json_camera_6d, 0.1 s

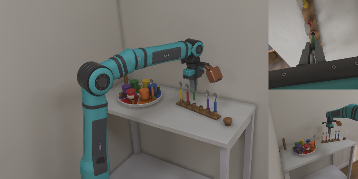R 312 -4 1608, 11 90 42, 76 -35 55, 10. Base. Camera 1690, -11 -90 -42
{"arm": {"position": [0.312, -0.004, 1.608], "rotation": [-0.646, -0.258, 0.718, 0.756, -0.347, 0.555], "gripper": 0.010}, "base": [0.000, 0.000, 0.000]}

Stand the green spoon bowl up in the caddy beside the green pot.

{"arm": {"position": [0.301, -0.057, 1.587], "rotation": [-0.653, -0.255, 0.714, 0.750, -0.348, 0.562], "gripper": 0.000}, "base": [0.000, 0.000, 0.000]}
